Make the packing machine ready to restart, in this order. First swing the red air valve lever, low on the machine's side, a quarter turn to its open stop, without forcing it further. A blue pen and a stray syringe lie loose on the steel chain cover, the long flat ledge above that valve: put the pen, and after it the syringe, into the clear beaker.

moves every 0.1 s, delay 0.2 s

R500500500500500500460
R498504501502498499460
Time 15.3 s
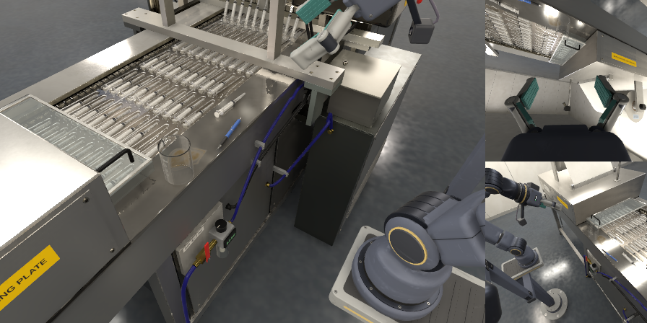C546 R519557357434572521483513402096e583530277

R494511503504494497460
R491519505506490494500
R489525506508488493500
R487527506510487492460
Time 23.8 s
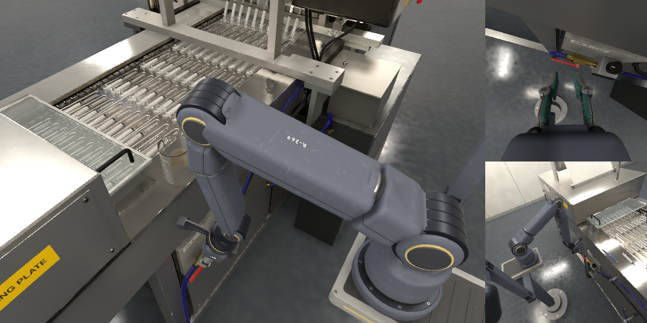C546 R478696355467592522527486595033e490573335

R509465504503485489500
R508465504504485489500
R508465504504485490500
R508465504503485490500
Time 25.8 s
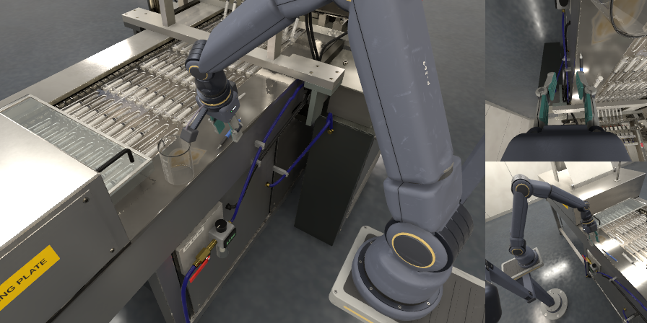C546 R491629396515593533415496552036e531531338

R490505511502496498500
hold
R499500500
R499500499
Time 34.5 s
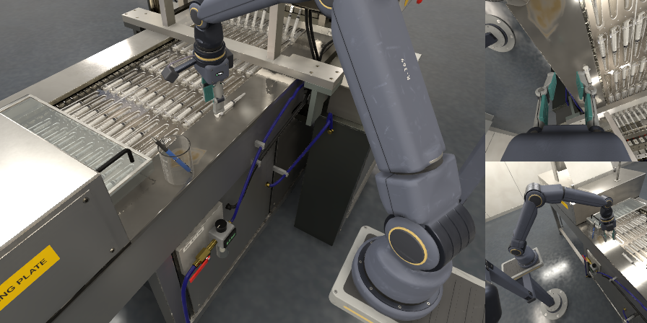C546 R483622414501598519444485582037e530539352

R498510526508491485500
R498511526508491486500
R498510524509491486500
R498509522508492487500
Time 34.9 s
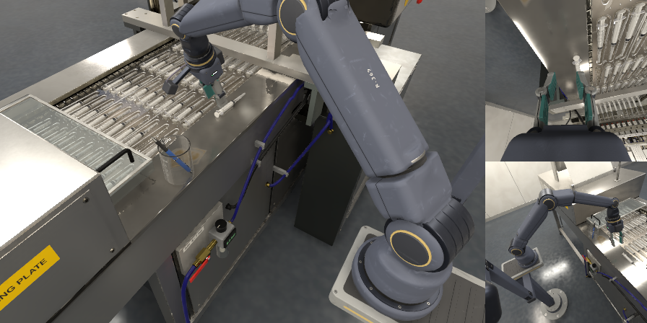C546 R484627426520593531431491572037e521549357

R498507518506493490500
R499505513505495493500
R499502507
R499501502501499499500
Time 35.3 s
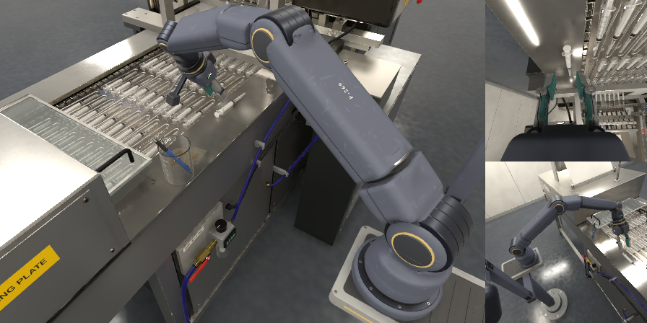C546 R483631435532584543422499562037e513559359

hold
hold
hold
R503510503
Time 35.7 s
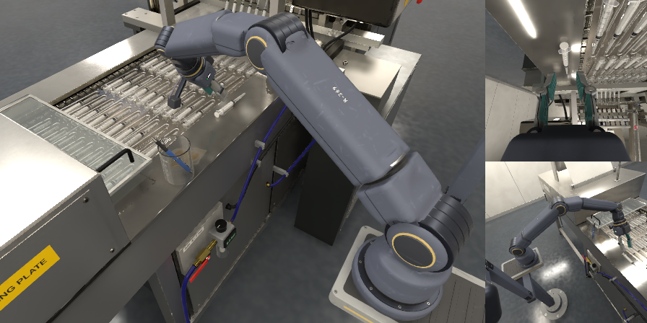C546 R483631437534582546420500560037e512561359

R505520506
R506524508500499500500
R505523507
R504518505
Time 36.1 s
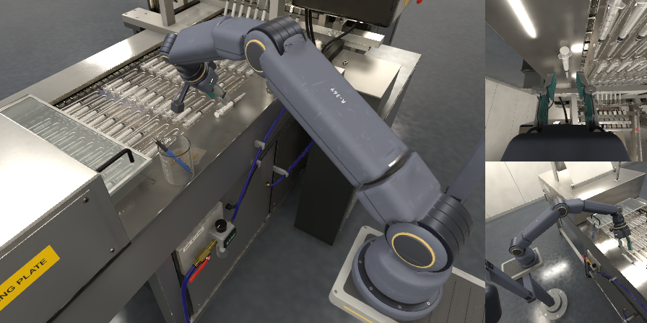C546 R484637439534582546420500560037e512562360

R503514504500500500473
R503512504
R502510503
R501505502
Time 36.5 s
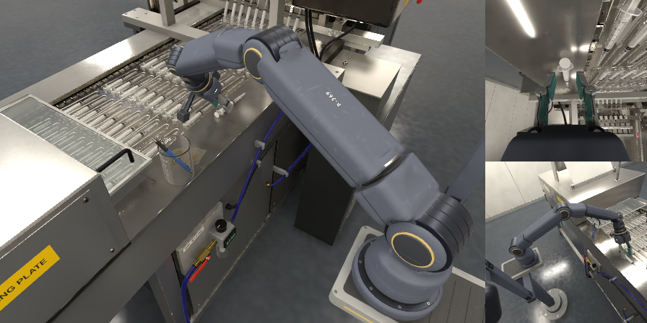C546 R486645441534582546420500559037e511567363

hold
hold
R500500500
hold
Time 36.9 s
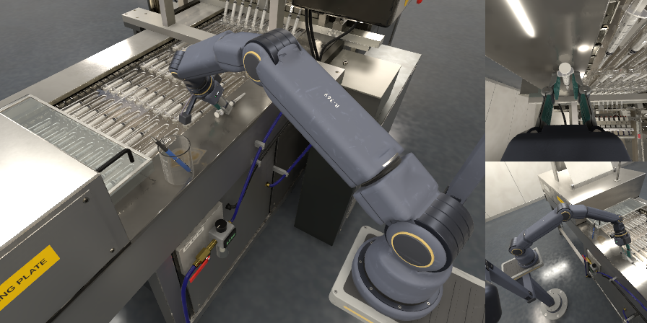C546 R487647442534582546420500559018e511568364

hold
R500500500500500500496
hold
hold
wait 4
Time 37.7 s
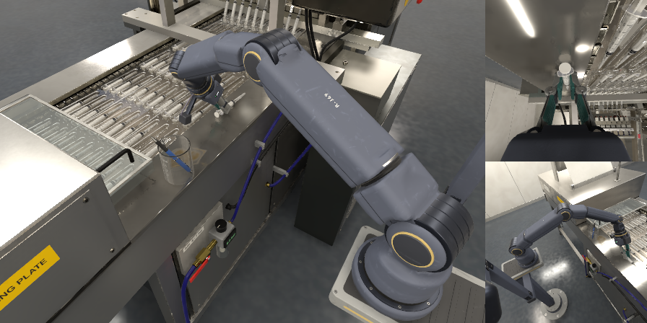C546 R487647442534582546420500559013e511568364

R499488498499501502500
R498476496498502504500
R496470491495505508500
R494469486493507511500
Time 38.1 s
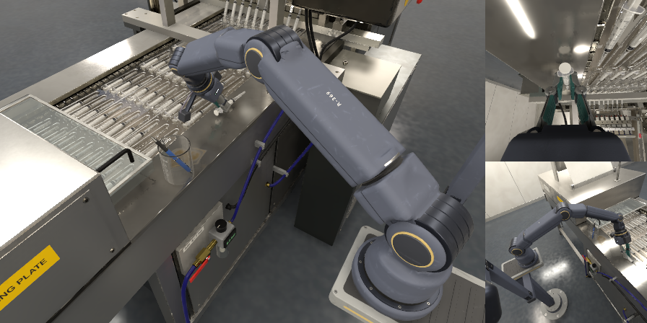C546 R486643441533583545420499560013e512567363

R493468483493508513500
R492469481492509514500
R492470480492510515500
R491470479492509515500
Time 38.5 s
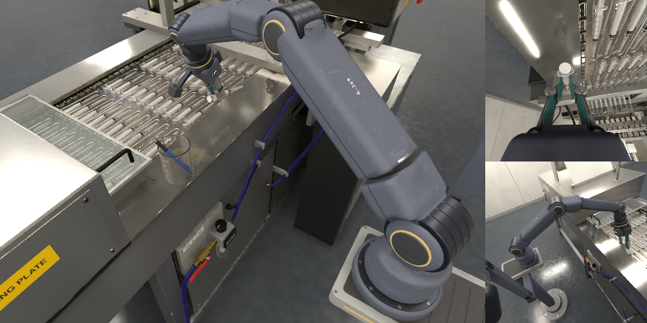C546 R484629435521591535428491569013e518557362

R491472478492509514500
R490474477492509514500
R489477476492509515500
R489479475492509515500
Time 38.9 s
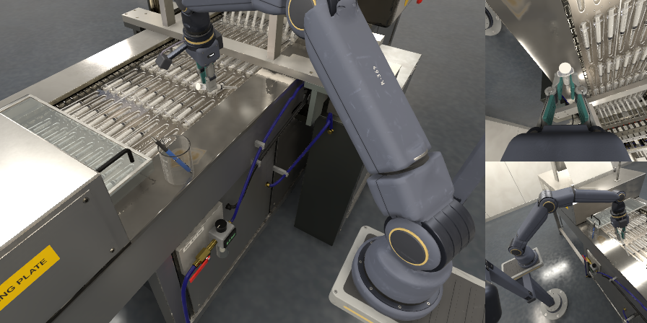C546 R479616426504597523442484580013e525548358

R488480473492509514500
R487482471492509514500
R487484470492509514500
R487485469492509515500
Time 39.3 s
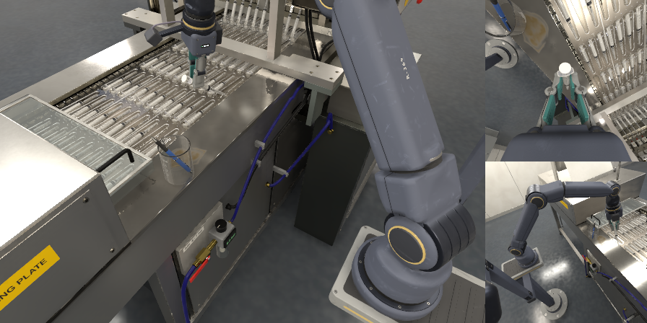C546 R473607414484598513458481589013e532540354

R487486469492509515500
R486486469492509514500
R486486469492508514500
R487487469492508515500
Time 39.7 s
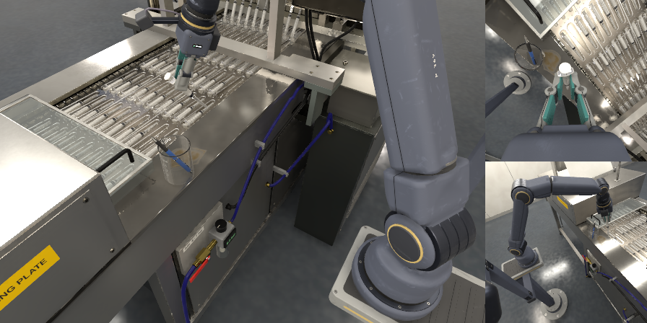C546 R467601401463593507475483595013e539532346

R488491471492508514500
R489497473493508512500
R491502478494506510500
R494505485496504508500
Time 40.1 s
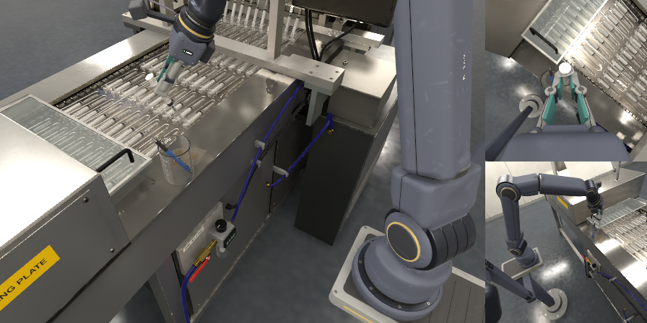C546 R461596388445583503490490599013e545527339

R498504492498502504500
hold
hold
hold
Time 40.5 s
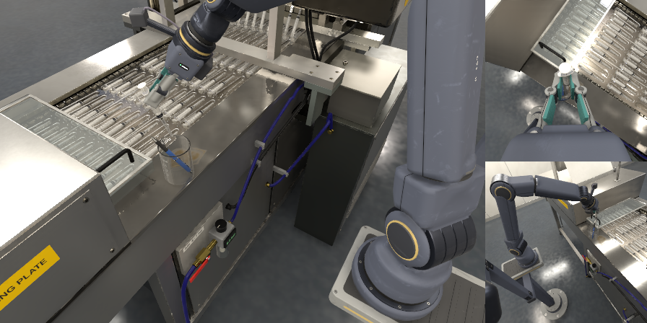C546 R458598382437578503497494600013e547525336

R501510501
R503522501
R504530501
R505534502
R506532502
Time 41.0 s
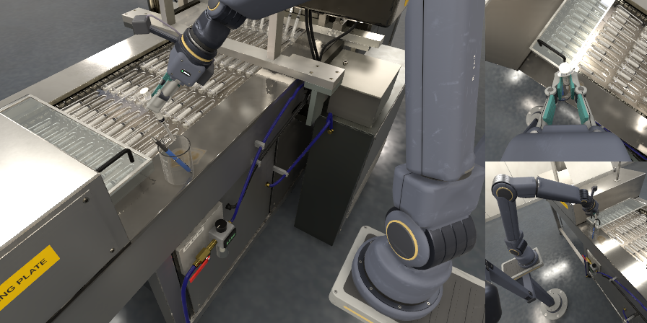C546 R459602383437578503496494600013e547526338

R505527501
R504520501
R502515500
R502512501
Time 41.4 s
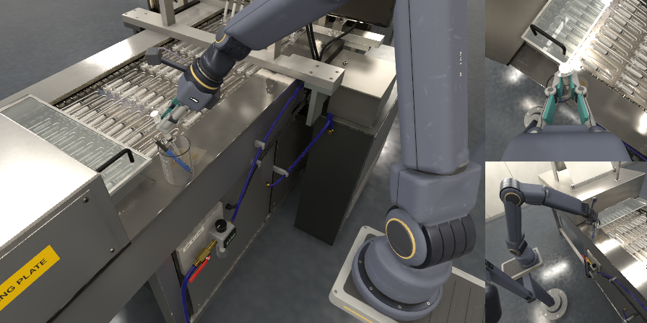C546 R461616383437578503496494600013e547529345

R502511501500500500515
R501506500
hold
hold
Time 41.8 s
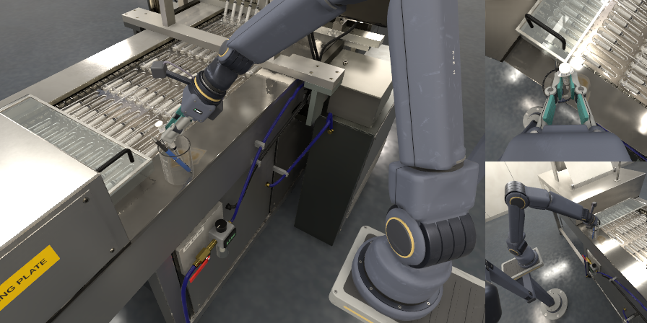C546 R462622383437578503496493600013e547532349

hold
hold
hold
hold
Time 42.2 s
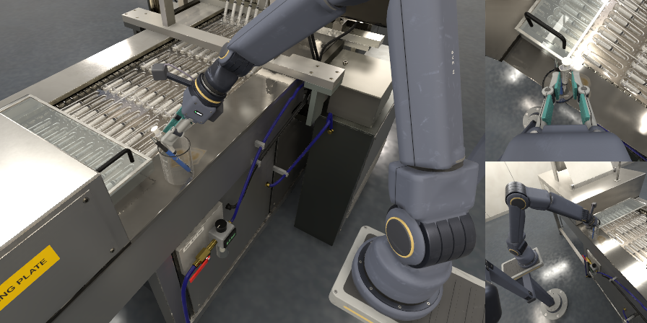C546 R462622383437578503496493600024e547532349

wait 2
R507489501
R514476501500500500540
R518466500500500497540
R519460499499500494540
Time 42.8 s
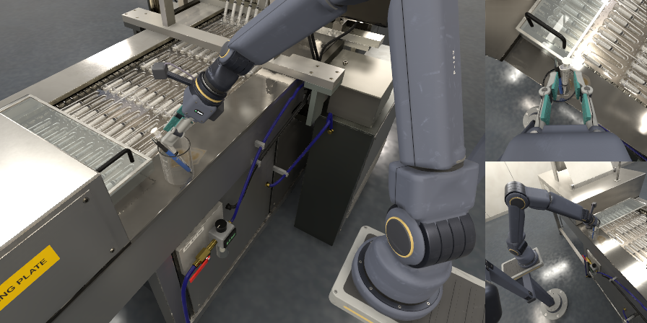C546 R463620383437578503496493600028e548531348

R518457500500500491540
R515458500500500489540
R512466500500500490540
R509475501500500492540
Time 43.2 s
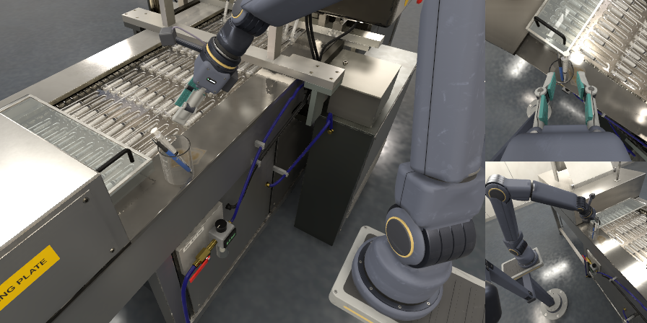C546 R471603383443582503496494600042e551524334

R505486501500500496537
hold
hold
hold
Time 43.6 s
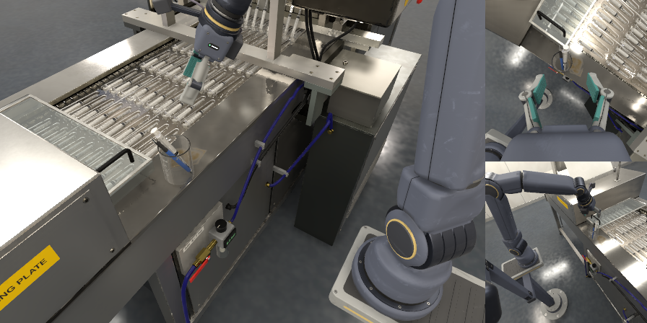C546 R475592383453588502496495600077e551523329

hold
hold
hold
hold
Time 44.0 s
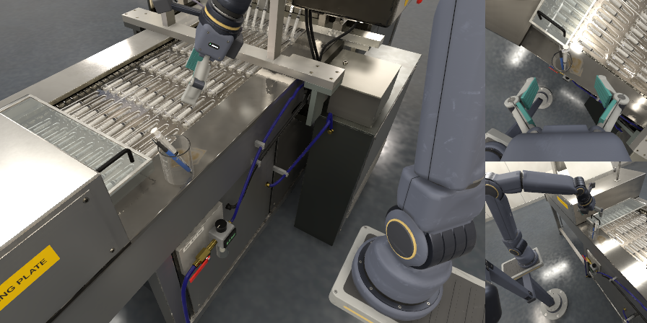C546 R475592383453588502496495600096e551523329

hold
hold
hold
hold
